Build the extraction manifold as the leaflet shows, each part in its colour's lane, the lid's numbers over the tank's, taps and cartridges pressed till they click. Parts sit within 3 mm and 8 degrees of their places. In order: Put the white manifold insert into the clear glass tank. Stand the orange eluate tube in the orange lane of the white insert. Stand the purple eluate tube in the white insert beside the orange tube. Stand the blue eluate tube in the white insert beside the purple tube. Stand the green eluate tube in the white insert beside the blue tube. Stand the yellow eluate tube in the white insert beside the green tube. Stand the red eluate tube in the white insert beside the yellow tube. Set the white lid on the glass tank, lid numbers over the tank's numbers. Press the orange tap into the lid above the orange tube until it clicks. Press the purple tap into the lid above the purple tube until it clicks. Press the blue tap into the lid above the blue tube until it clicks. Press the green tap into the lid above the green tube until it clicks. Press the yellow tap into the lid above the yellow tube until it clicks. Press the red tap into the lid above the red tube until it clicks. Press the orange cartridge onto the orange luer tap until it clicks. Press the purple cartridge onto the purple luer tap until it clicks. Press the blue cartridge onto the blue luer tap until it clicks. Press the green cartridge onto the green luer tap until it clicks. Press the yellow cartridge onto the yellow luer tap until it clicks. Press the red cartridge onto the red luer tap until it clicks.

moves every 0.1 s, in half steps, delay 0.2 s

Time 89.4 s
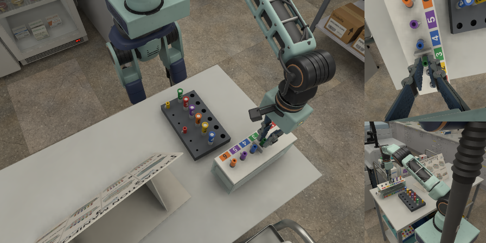C559 R560660332500600500444500583013e523575408

R500514500e507500510
R500502500500500500513
R500500500
hold
R500500500
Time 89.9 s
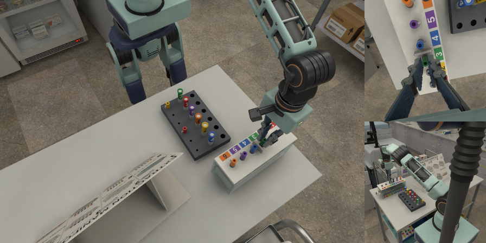C559 R560660332500600500444500583020e524573410

R500496500
R494478504
R485462509500498500500
R460470526500484500500
R435490541500468500500
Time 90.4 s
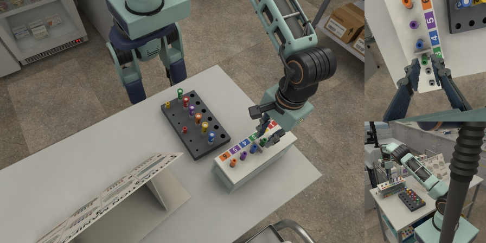C559 R559656333500600500443500582026e523569412

R419506554500456500500
R410514558500448500500
R407518561501442503500
R407518561501440503500
R407518561501436503500
